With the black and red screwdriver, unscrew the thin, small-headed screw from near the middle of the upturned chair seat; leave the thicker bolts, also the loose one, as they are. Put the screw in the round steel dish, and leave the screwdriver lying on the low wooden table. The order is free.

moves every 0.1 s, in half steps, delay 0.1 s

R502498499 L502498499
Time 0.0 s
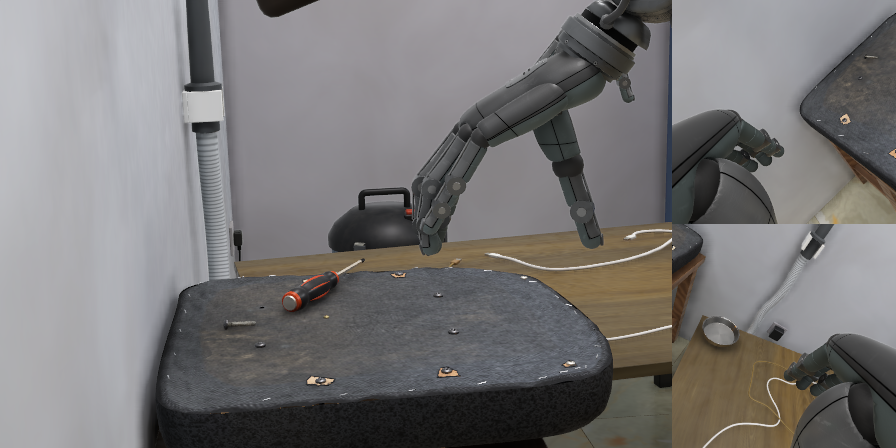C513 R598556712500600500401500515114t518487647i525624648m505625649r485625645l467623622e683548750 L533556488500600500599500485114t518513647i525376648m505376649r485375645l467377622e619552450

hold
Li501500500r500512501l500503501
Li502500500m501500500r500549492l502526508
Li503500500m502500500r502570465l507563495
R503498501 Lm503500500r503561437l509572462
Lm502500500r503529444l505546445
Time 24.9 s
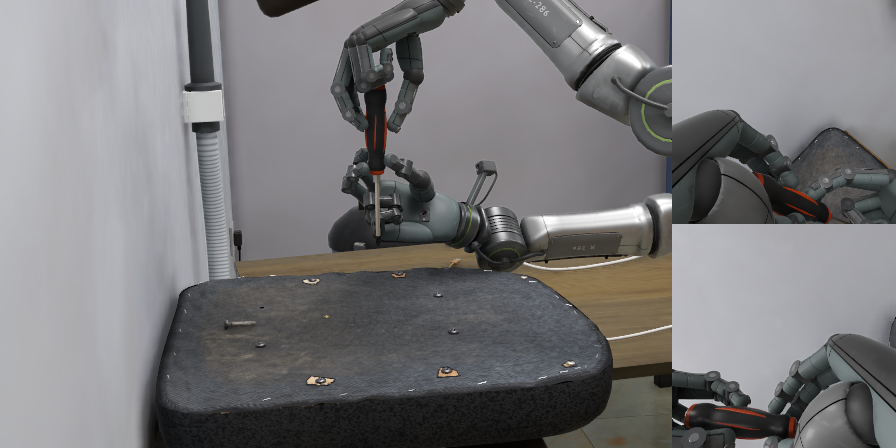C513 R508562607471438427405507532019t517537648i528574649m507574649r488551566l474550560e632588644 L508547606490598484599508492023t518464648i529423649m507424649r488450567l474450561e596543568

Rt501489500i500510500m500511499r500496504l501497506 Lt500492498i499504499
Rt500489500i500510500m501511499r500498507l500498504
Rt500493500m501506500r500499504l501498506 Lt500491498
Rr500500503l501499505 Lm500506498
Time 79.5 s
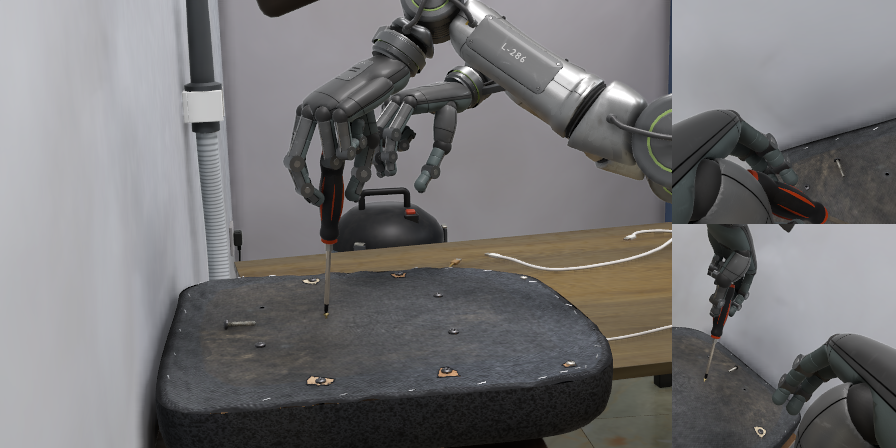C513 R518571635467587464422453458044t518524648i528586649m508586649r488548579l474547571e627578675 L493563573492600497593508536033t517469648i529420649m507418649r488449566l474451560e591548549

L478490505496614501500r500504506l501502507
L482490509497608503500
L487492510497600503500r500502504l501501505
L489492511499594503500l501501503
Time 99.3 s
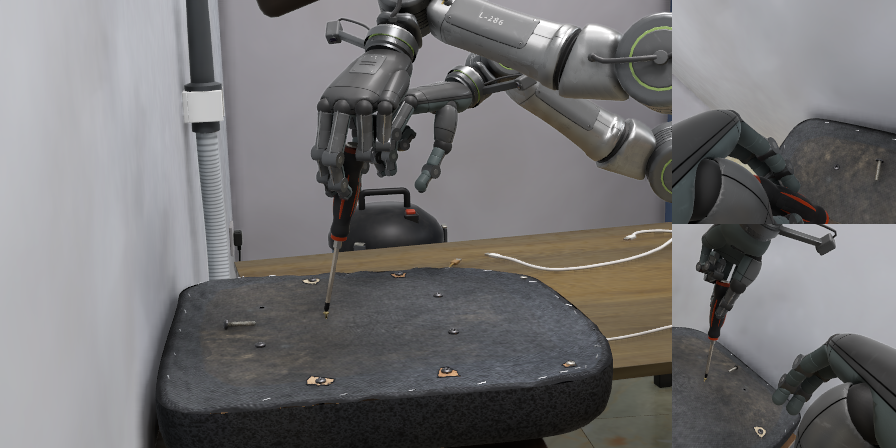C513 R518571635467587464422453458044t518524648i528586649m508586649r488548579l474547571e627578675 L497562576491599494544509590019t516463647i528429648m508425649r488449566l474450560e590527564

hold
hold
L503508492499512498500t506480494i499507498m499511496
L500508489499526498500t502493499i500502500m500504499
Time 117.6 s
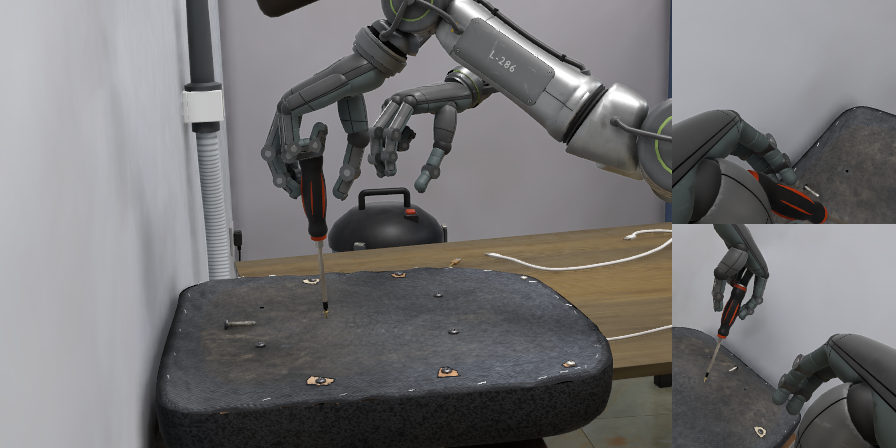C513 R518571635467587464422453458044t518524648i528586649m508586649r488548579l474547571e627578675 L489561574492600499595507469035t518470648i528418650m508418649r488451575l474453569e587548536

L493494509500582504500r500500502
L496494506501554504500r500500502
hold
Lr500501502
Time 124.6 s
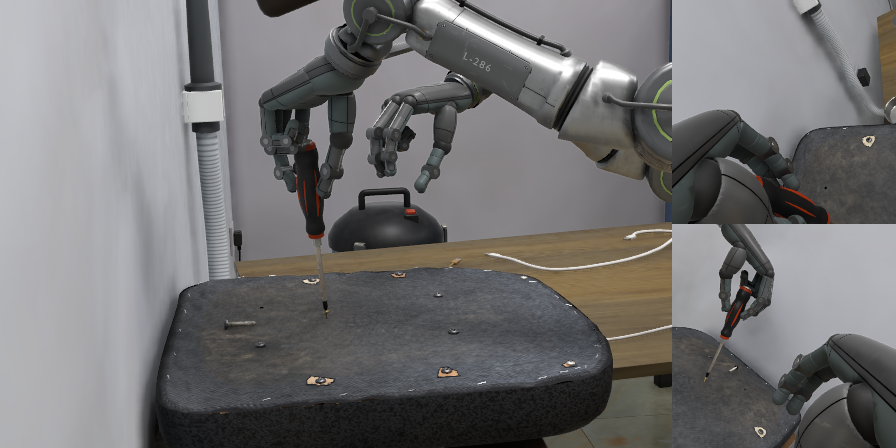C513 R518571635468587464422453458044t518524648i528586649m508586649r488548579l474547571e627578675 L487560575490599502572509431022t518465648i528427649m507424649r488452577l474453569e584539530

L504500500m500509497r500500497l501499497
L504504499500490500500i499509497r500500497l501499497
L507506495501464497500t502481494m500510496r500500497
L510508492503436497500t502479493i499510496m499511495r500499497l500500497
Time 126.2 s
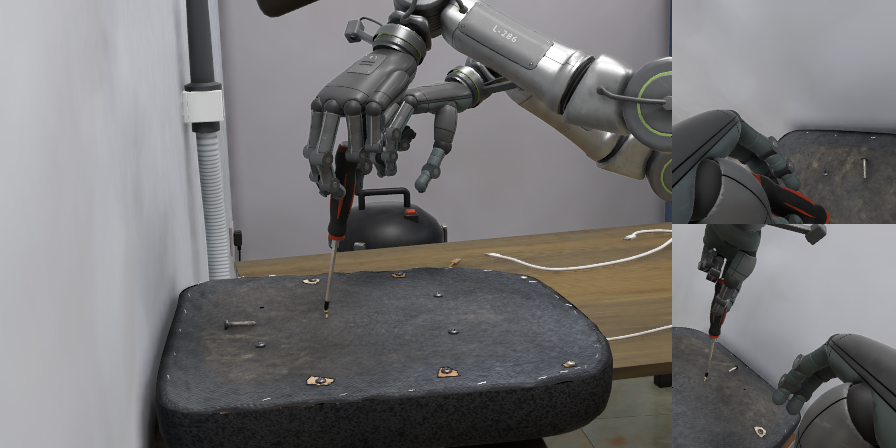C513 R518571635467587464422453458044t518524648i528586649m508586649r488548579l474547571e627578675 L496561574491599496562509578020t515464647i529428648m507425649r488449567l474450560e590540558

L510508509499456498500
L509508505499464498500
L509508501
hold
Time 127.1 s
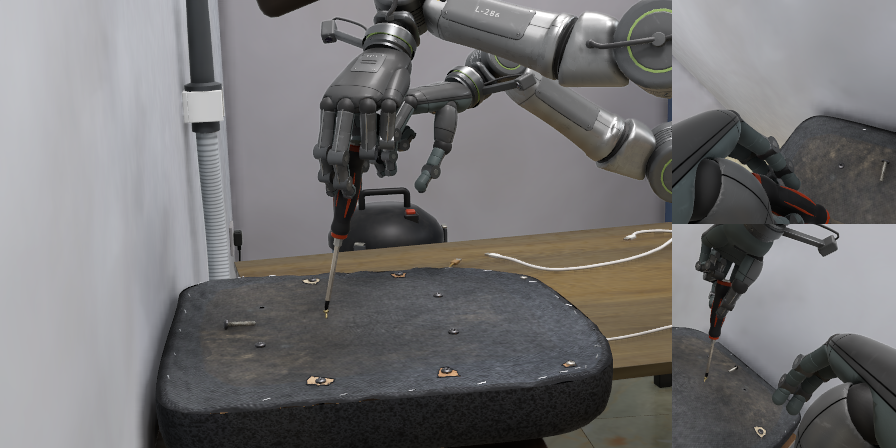C513 R518571635467587464422453458044t518524648i528586649m508586649r488548579l474547571e627578675 L498561576492599494540509591020t516463647i529427649m507425649r488449567l474450560e590524565

L497506486499536498500t500501500i500499500m500499500
L496506484499540498500
L497504486500542500500t501500500i500499500m500498500
L497500488500542500500i500499500
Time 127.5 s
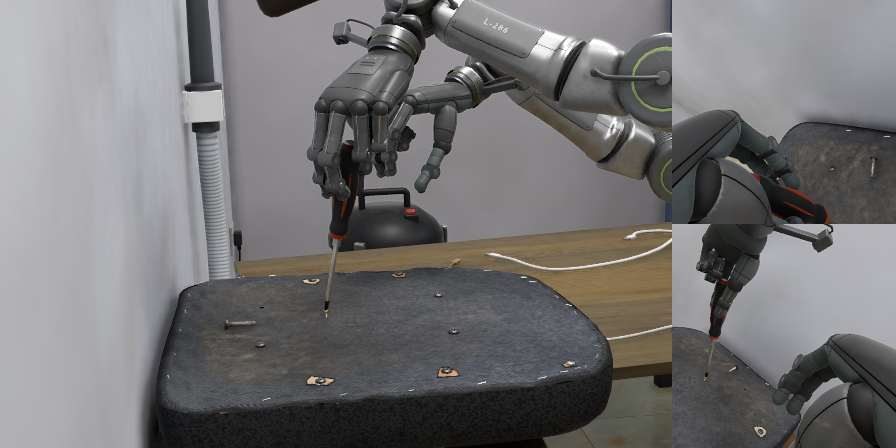C513 R518571635468587464422453458044t518524648i528586649m508586649r488548579l474547571e627578675 L497562575492600495556509582024t516466648i529425649m507424649r488449567l474450560e590535560

L491498489499560498500t500504500i500495500m500495500r500500501l500500501
L482494488497582497500t501505500i499493500r500500504l500501502
L476492488495604498500r500501505l501502506
L474490493495614498500t502502500i499498500r501504506l501502504
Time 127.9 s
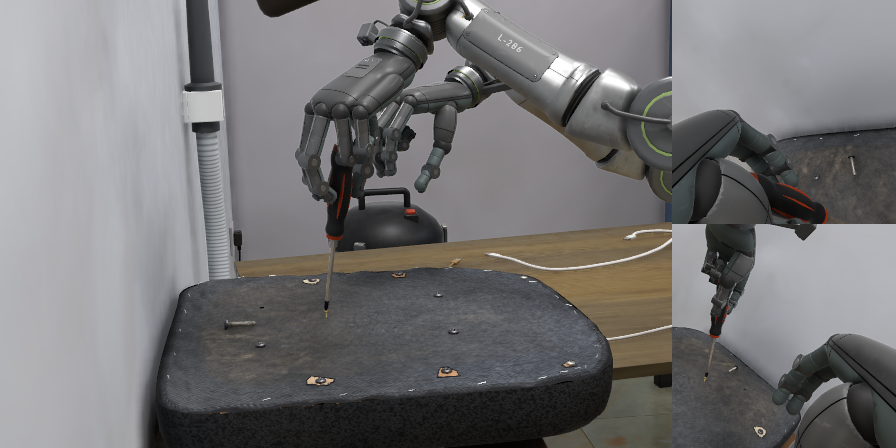C513 R518571635467587464422453458044t518524648i528586649m508586649r488548579l474547571e627578675 L495562573492600497581508558031t516469648i529421649m507419649r488449568l473450561e591546553

L476490499494616500500t501500500r500502506l501502506
L478490505496614501500r500500504l501501505
L481490507497608503500r500499504l501501505
L487490510497602503500l500500502
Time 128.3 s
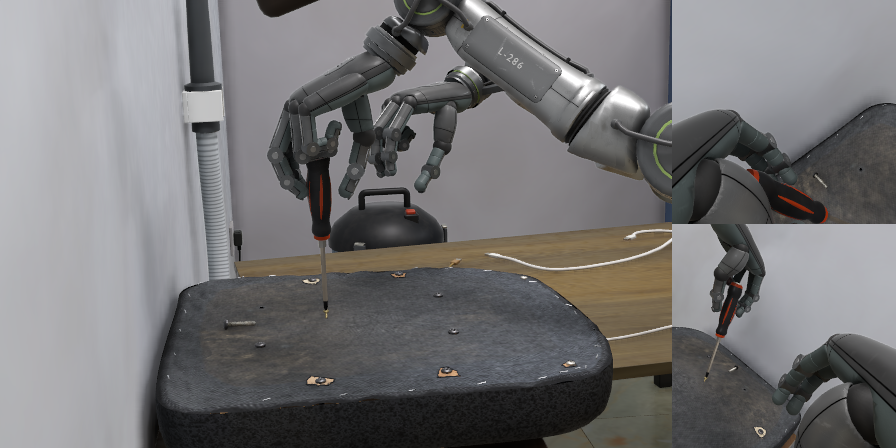C513 R518571635467587464422453458044t518524648i528586649m508586649r488548579l474547571e627578675 L490561573492600498599508493034t518471648i528419649m507418649r488451575l474453568e588549539

L489492511499596503500l500500501
L493494509499582503500r500501501
L496494506501554502500
hold
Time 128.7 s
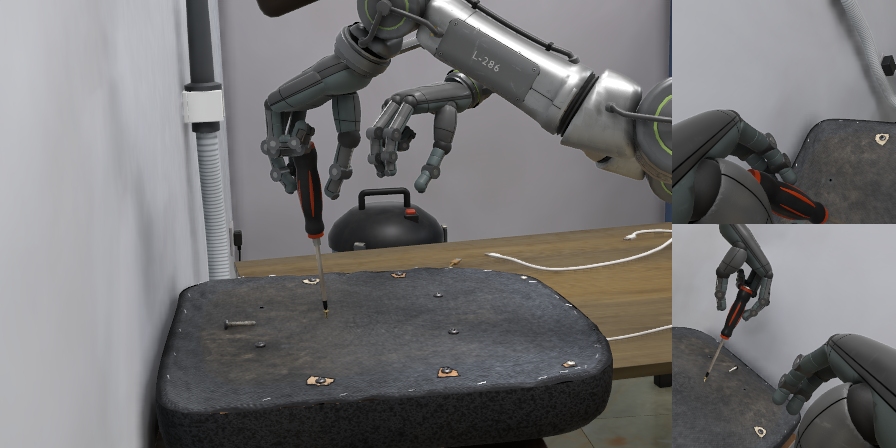C513 R518571635467587464422453458044t518524648i528586649m508586649r488548579l474547571e627578675 L487560575491600500579507439034t518471648i528419649m507418649r488451578l474454570e585541531

hold
hold
hold
hold
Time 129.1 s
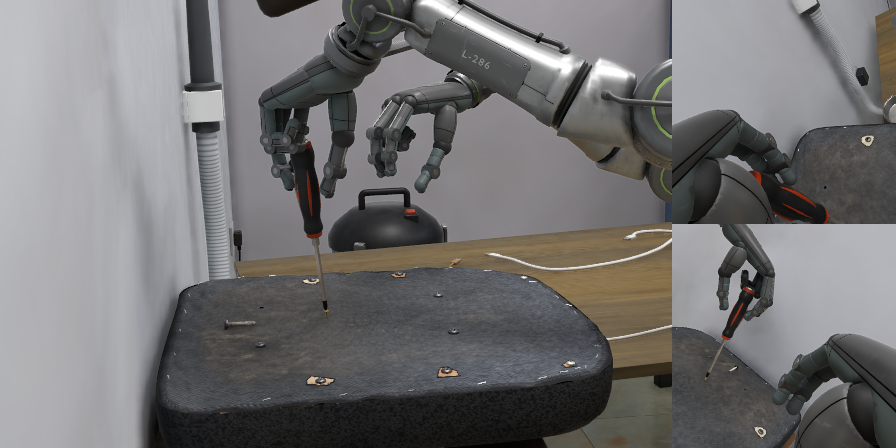C513 R518571635468587464422453458044t518524648i528586649m508586649r488548579l474547571e627578675 L487560575490600502572508431034t518471648i528419649m507418649r488452578l474454571e584538530

hold
L504500500
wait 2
L503498501
hold
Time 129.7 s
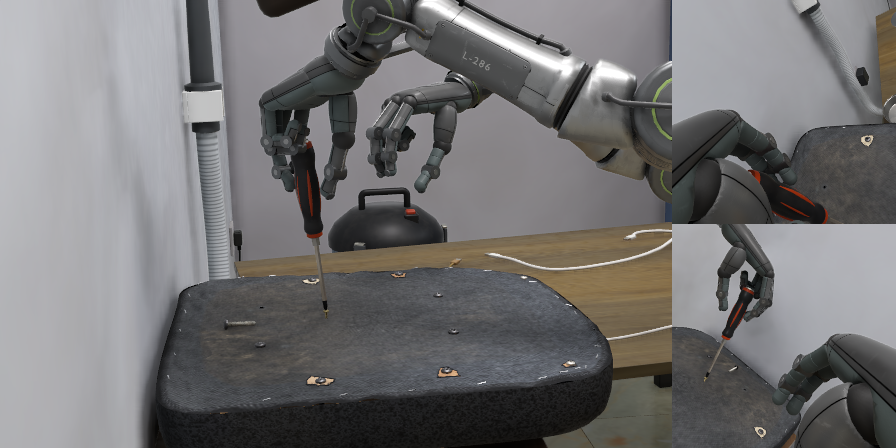C513 R518571635467587464422453458044t518524648i528586649m508586649r488548579l474547571e627578675 L487560576490600502572508431034t518471648i528419649m507418649r488452578l474454571e584538530

hold
Li500499500
Lt500497500i500503500m500504500
Lt500493500i500507500m500507500
Lt500490500i500510500m500510500
Lt500497500i500501500m500501500
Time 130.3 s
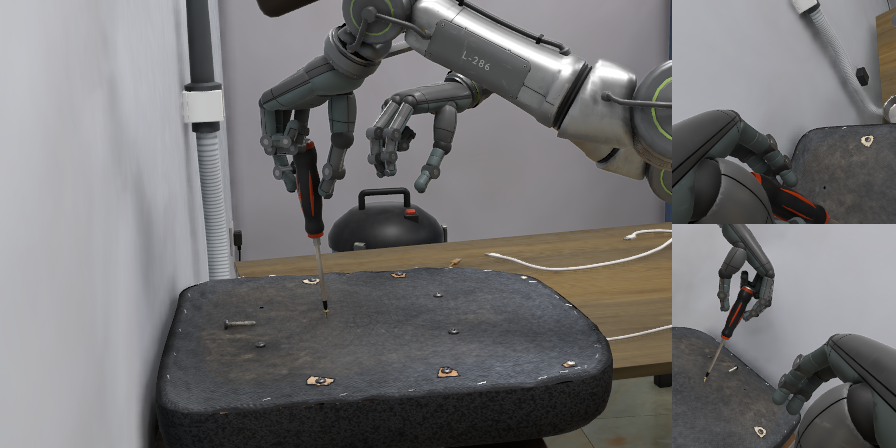C513 R518571635467587464422453458044t518524648i528586649m508586649r488548579l474547571e627578675 L487560576490600502572508431026t518466648i528423649m507423649r488452578l474454571e584538530

Lt501489497i499502499m500504498r500500498l501500498
Lt502479493i499506497m500509495r500500496l501499497
Lt502476492i499510497m500512495
Li499511497m500514495r500500497l501499497
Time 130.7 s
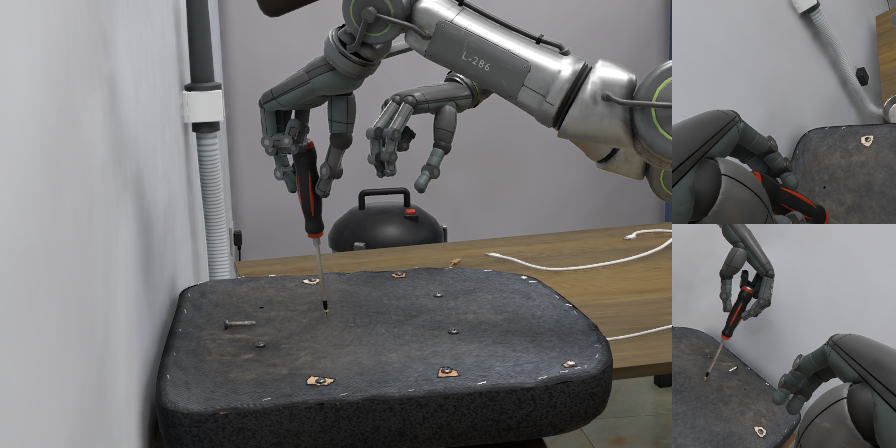C513 R518571635468587464422453458044t518524648i528586649m508586649r488548579l474547571e627578675 L487560576491600502572508431020t518462647i528425648m507423649r488452576l475453568e584538530

L504498500t501486496i499507498m500511496r500500497l501499497
L504500499500498500500r500500497
L505504496502478499500t501485495m499510496r500500497l500500497
L508506493502450499500r500499497l500500497
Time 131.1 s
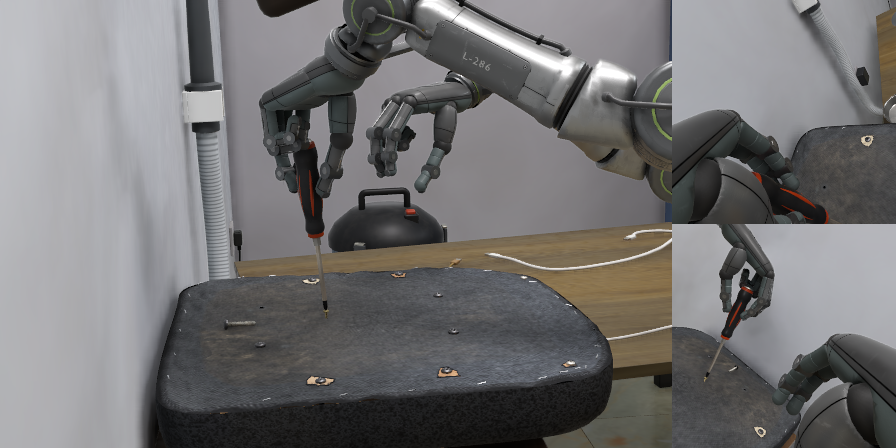C513 R518571635467587464422453458044t518524648i528586649m508586649r488548579l474547571e627578675 L487560576491600502572508431020t518463647i528426648m508424649r489452572l475452565e584538530

L511508491504426499500t501483495m499511496r500499497
L515508490504410499500t503480494i499507498m500512496r499499497l500499498
L517508489506400498500t504478493i499507498m500513495r499499497l500499498
L522508489506394498500t505476492i498507498m499514495
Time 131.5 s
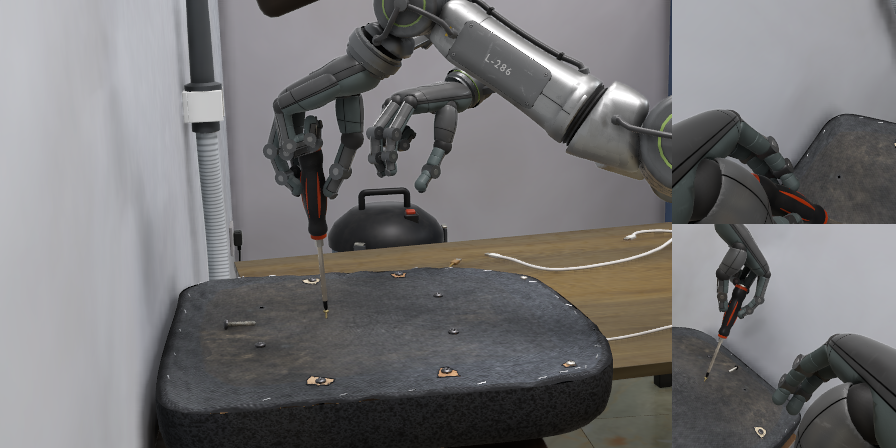C513 R518571635467587464422453458044t518524648i528586649m508586649r488548579l474547571e627578675 L489561574491600501594509468019t516463647i528428648m508424649r488451569l475451562e587547533

L525508492506386500500t506476492r500498498l500499499
L529508497504382500500
L532508504504380500500
L532508509503388501500
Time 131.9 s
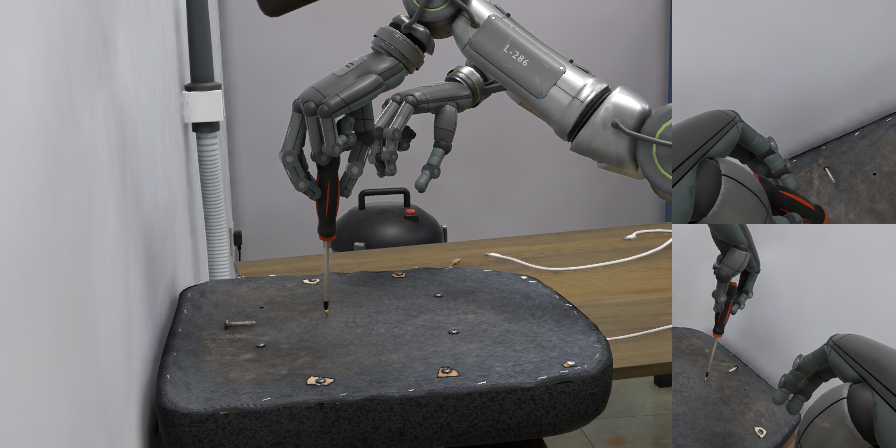C513 R518571635467587464422453458044t518524648i528586649m508586649r488548579l474547571e627578675 L493561572491600500593508535019t516462647i527427648m507424649r488449567l474450561e590550544

L527508508501410502500
L519506510498434501500
L514506507497450499500
L510506509499456498500
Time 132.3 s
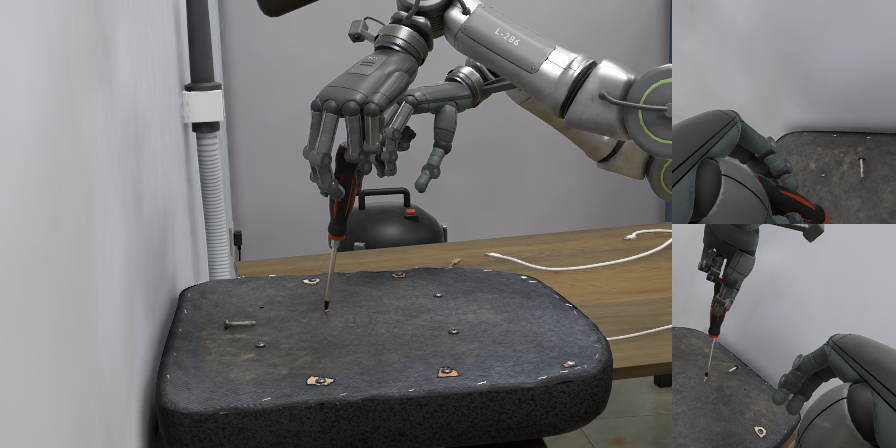C513 R518571635467587464422453458044t518524648i528586649m508586649r488548579l474547571e627578675 L496561574490599497564509576019t516462647i527427648m507424649r488449567l474450561e591542557

L510506509499458498500
L512506508499460498500
L510506504499470498500
Lt507477492i499508498m500514494
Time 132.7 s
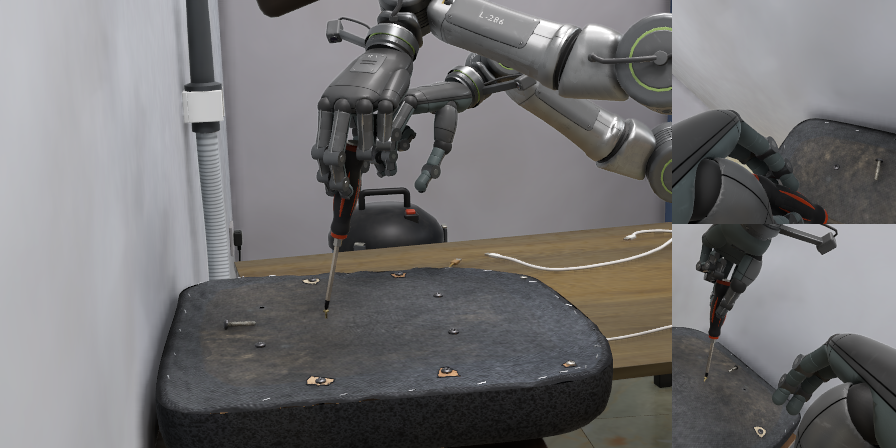C513 R518571635467587464422453458044t518524648i528586649m508586649r488548579l474547571e627578675 L497561576491599494544509590019t516462647i527427648m507424649r488449567l474450561e590529563

hold
L507506495
hold
hold
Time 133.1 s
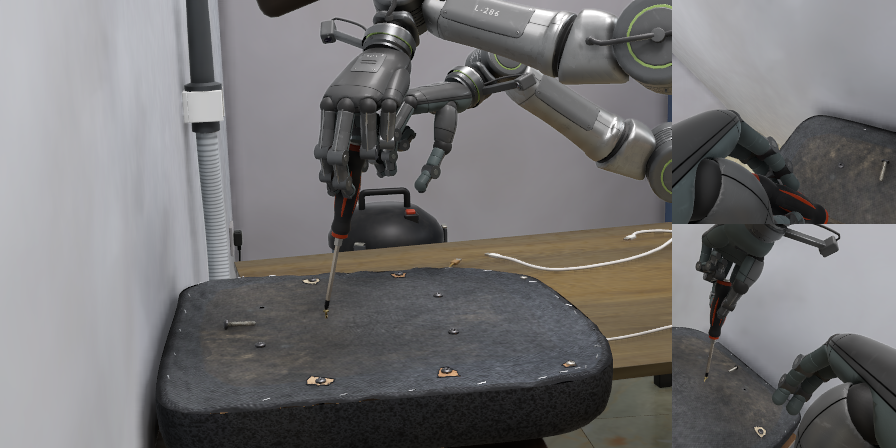C513 R518571635467587464422453458044t518524648i528586649m508586649r488548579l474547571e627578675 L498561576492599494540509591019t517462647i528427648m508424649r488449567l474450561e590523565

L503506492499514498500t504482495i499506498m499511496
L500506489499528498500t501494499i500502500m500504499
L498506486499538498500t500501500i500499500m500499500
L497506486499540498500
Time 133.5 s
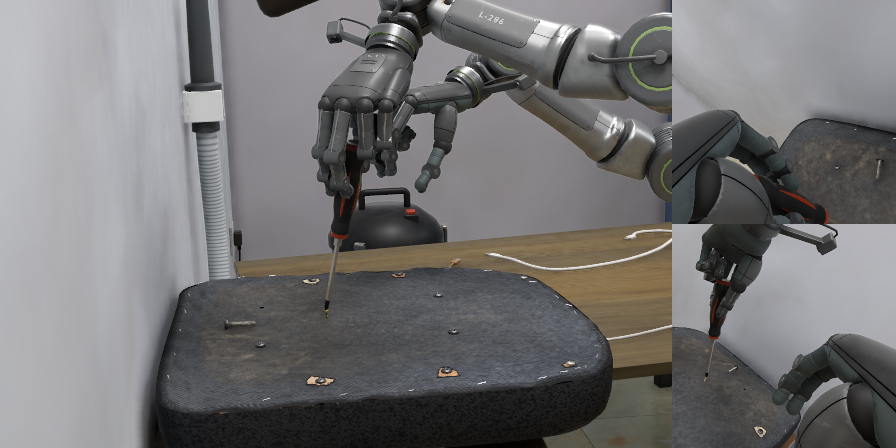C513 R518571635467587464422453458044t518524648i528586649m508586649r488548579l474547571e627578675 L497561576492599494549509587020t517463647i528427648m507424649r488449567l474450561e590529563

L497506486499540498500i500499500m500499500
L495504487499542498500t500501500i500499500
L490500487499560498500t499503500i500497500m500497500
L482498488497584497500t499504500i500496500m500496500
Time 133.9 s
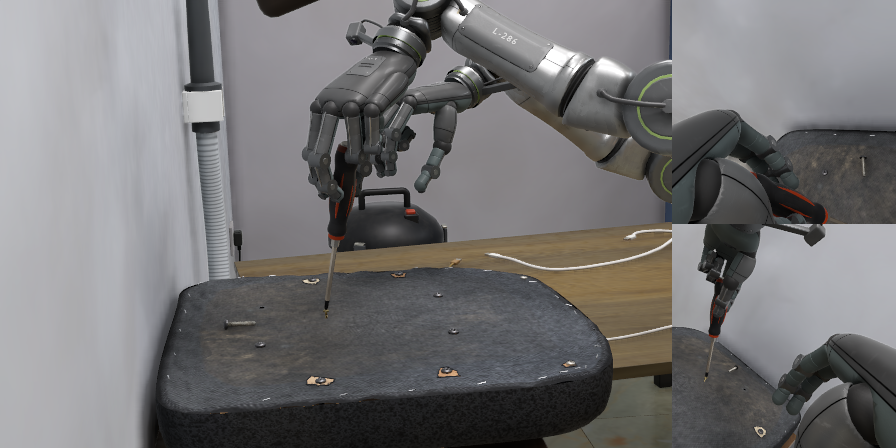C513 R518571635467587464422453458044t518524648i528586649m508586649r488548579l474547571e627578675 L496562574491600496569509572024t518465647i528424649m507422649r488449566l474450561e591541558

L477494490495604498500t499504500m500496500
L474490493495616498500t500502500m500499500r500501501l500501501
L476488499496618500500
L478488505496614501500r500501502l500501502
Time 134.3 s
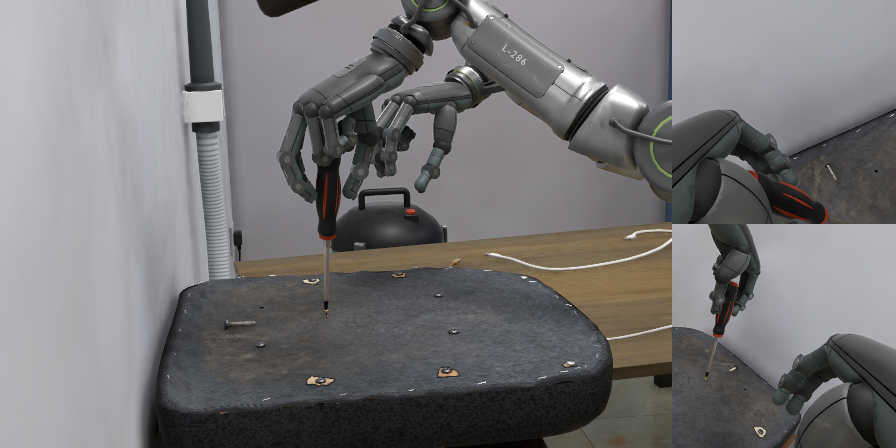C513 R518571635467587464422453458044t518524648i528586649m508586649r488548579l474547571e627578675 L492562573492600498598508519032t517469647i528421649m508418649r488450567l474451561e590550546

L481490507497608503500r500501505
L485490510497602503500t501501500i500499500r500501504l502503504
L489492511497596503500l501502506
L494492511499582503500r500500502
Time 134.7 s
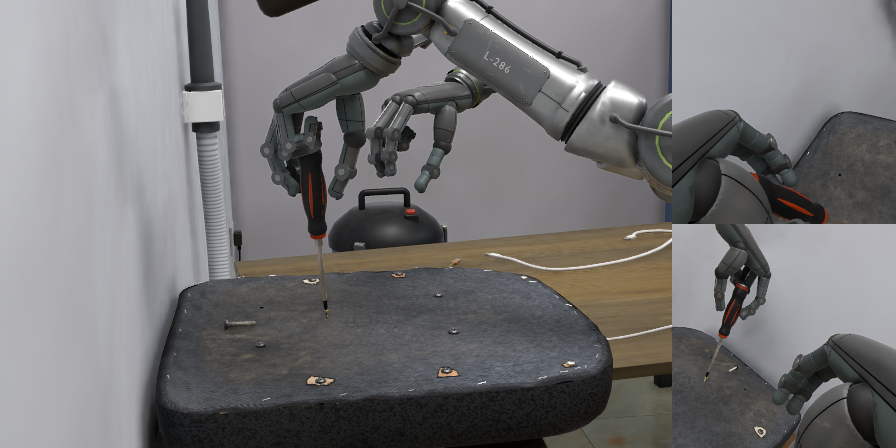C513 R518571635467587464422453458044t518524648i528586649m508586649r488548579l474547571e627578675 L488561574491600499589508456032t517469647i528420649m508419649r488451572l475453564e587546534

L497494508501554504500i500499500r500500502
L499494503r500500502l500500502
L502496499503508501500r500500502l501500502
Lr500500502
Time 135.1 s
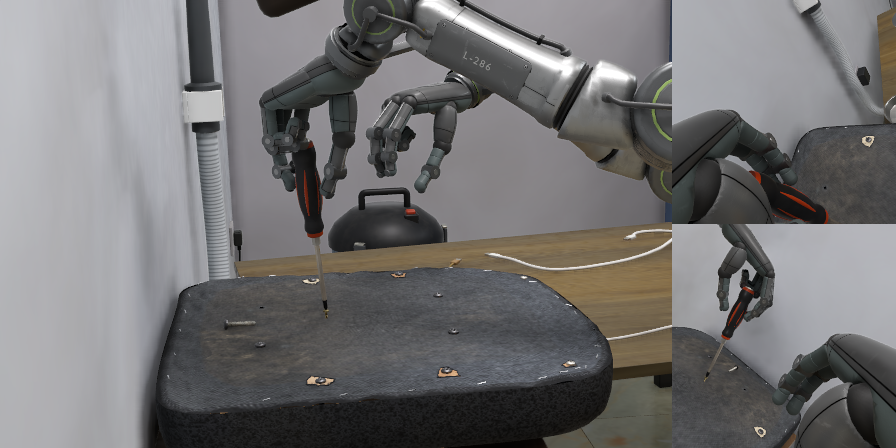C513 R518571635467587464422453458044t518524648i528586649m508586649r488548579l474547571e627578675 L487560576490599502572509431033t518470647i528419649m507419649r488451574l474454569e584539530

Lr500500502
Lr500500502l500500501
Lm500502500r500501503l500500501
Lt500496500i500504500m500505500
Lt500493500i500507500m500508500
Lt500490501i500510501m500505500
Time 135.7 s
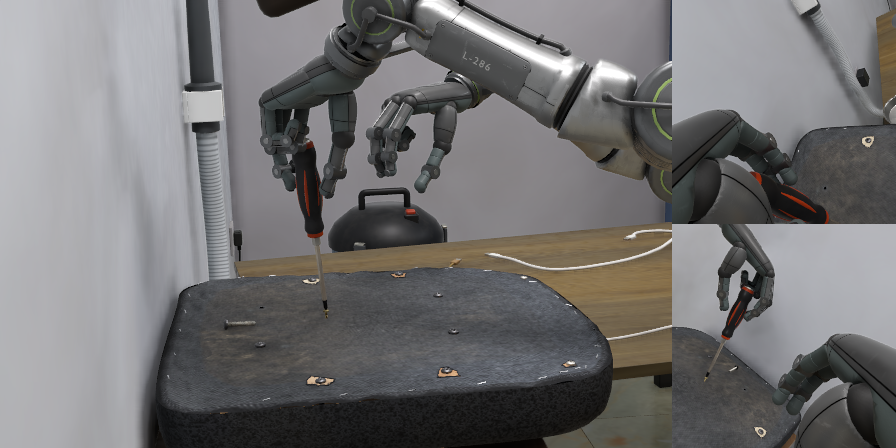C513 R518571635468587464422453458044t518524648i528586649m508586649r488548579l474547571e627578675 L487560576490599503572509431032t518469647i528420649m507420649r489452578l475454571e584538530

Lt500497501i500504501m500505500
Lt500501500i499500500m500502499
Lt501491497i499503498m500507497r500500499l500500499
Lt502481494i498508497m499510496r500500496l501500497
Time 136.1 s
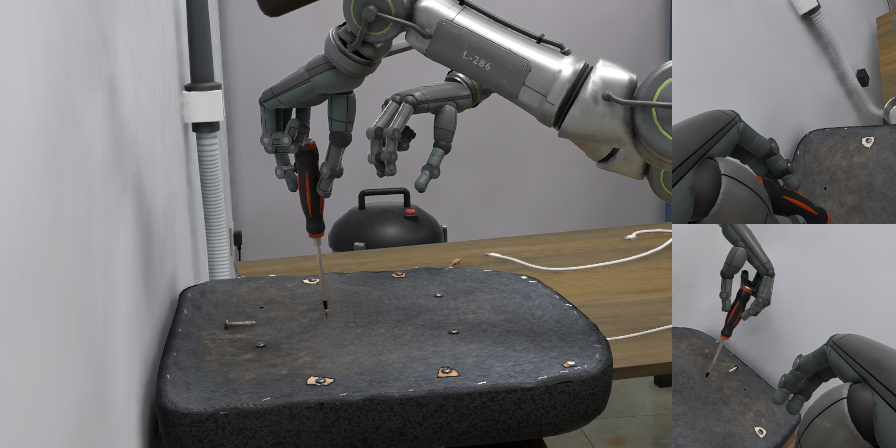C513 R518571635467587464422453458044t518524648i528586649m508586649r488548579l474547571e627578675 L487560576490599503572509431023t518466649i528426650m508424650r489452578l475454571e584538530

Lt503473491i498512496m499513495
L504500500r500500496l501499497
L504502500500494500500t502474491i499512496m500514494r500500497l501499497
L507506495502468499500r500500497
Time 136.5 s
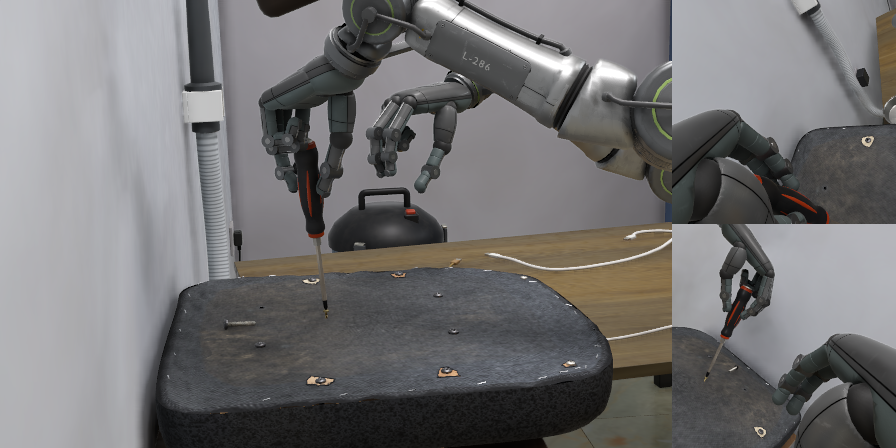C513 R518571635468587464422453458044t518524648i528586649m508586649r488548579l474547571e627578675 L487560576490599503572509431019t519463648i528427649m507425649r489452575l475453568e584538530

L510508492502440499500t501475491r500500497l500500497
L513510488503420497500r499499497l500500497
L515510490505408496500
L517510489506400498500t503475491i498509497m499515494r500499497l500499497
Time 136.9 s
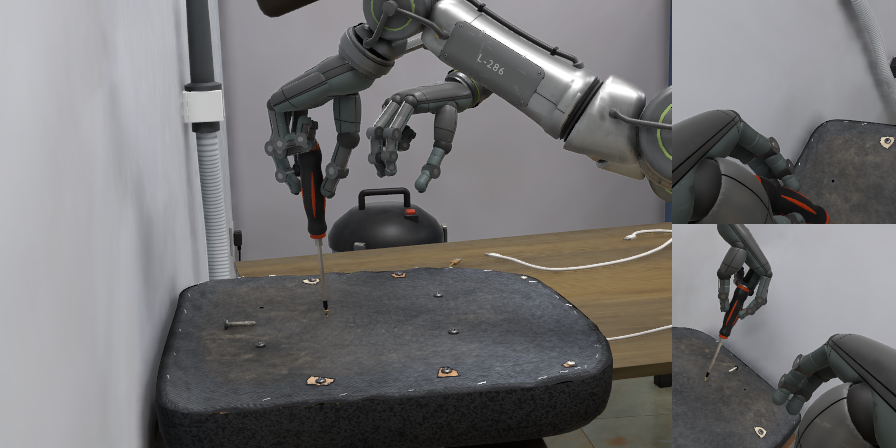C513 R518571635467587464422453458044t518524648i528586649m508586649r488548579l474547571e627578675 L488560574490600501588509453019t517463648i529429648m508425649r489452571l475453564e586545532

L522510491506390498500
L528510495504384500500
L532510500504380500500t504475491r499499498l500499499
L533510506504382500500
